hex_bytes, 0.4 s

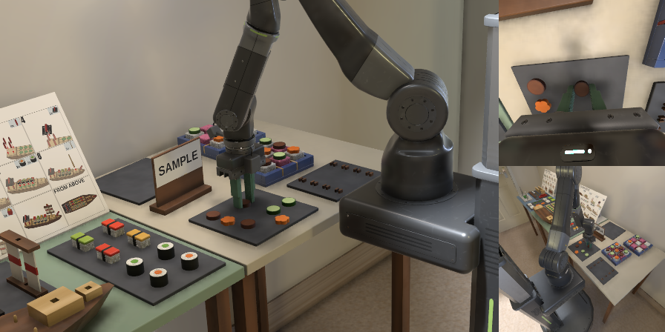R -61 777 1699, 0 100 0, 67 0 74, 29. Base. Camera 800, -2 38 93, 100 6 0

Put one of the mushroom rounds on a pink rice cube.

81580D72580980A800C2A800800800
